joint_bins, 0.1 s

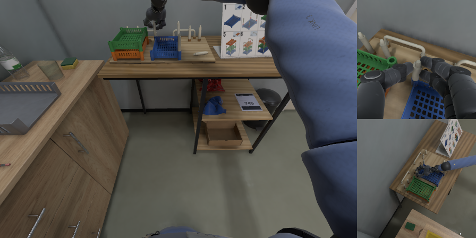R joints 111 6 -111 55 -44 -5 -142, 1202 98 124, 77 20 -61, 28 -96 3, 11, tips 0 -17 176, 15 16 177, -15 17 178. Torso joints 402. Base. Camera 137 -6 379, 69 -3 -72, -5 -100 0

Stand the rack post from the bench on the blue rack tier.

128 128 128 127 127 129 128 0 128 128 128 128 128 128 128 128 128 128 128 128 128
